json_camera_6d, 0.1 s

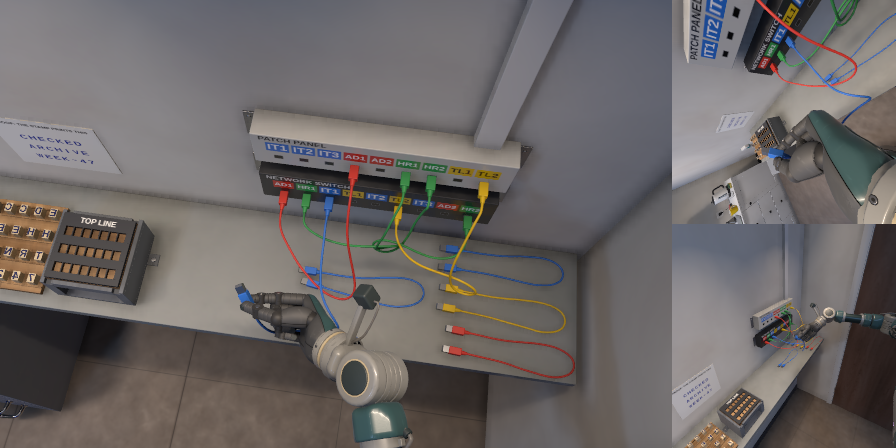R -121 115 941, -97 -19 14, 19 -28 94, 2, tips 14 34 124, 16 56 126, 7 45 63, -11 43 56, -22 42 51. Base. Camera 2076, 0 -38 -93
{"arm": {"position": [-0.121, 0.115, 0.941], "rotation": [0.144, -0.941, -0.306, 0.189, -0.277, 0.942], "gripper": 0.002, "thumb": [0.014, 0.034, 0.124], "index": [0.016, 0.056, 0.126], "middle": [0.007, 0.045, 0.063], "ring": [-0.011, 0.043, 0.056], "little": [-0.022, 0.042, 0.051]}, "base": [0.000, 0.000, 0.000]}

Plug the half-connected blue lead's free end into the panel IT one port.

{"arm": {"position": [-0.117, 0.093, 0.932], "rotation": [0.264, -0.945, -0.191, 0.178, -0.146, 0.973], "gripper": 0.000, "thumb": [0.016, 0.044, 0.121], "index": [0.018, 0.046, 0.122], "middle": [0.007, 0.045, 0.063], "ring": [-0.011, 0.043, 0.056], "little": [-0.021, 0.041, 0.051]}, "base": [0.000, 0.000, 0.000]}
